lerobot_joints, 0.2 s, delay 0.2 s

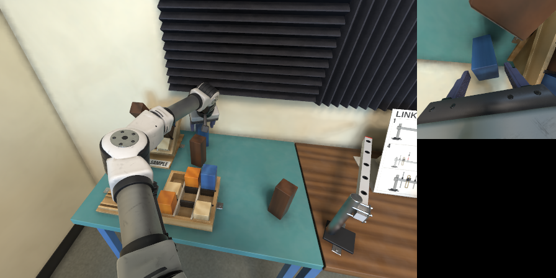R joints -21 97 98 66 101 68 127, 969 -117 103, 44 3 -90, -9 100 -1, 76. Torso joints 590. Base. Camera 254 -15 613, 77 -14 -63, -18 -98 0
{"j1.pos": -21.4, "j2.pos": 96.5, "j3.pos": 98.0, "j4.pos": 65.6, "j5.pos": 101.1, "j6.pos": 68.3, "j7.pos": 126.7, "grip.pos": 69, "t1.pos": 590.0, "forward.pos": 0.0, "left.pos": 0.0, "turn_left.pos": 0.0}

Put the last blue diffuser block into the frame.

{"j1.pos": -21.3, "j2.pos": 96.3, "j3.pos": 98.2, "j4.pos": 65.5, "j5.pos": 101.2, "j6.pos": 68.1, "j7.pos": 126.7, "grip.pos": 35, "t1.pos": 590.0, "forward.pos": 0.1, "left.pos": 0.0, "turn_left.pos": 0.0}
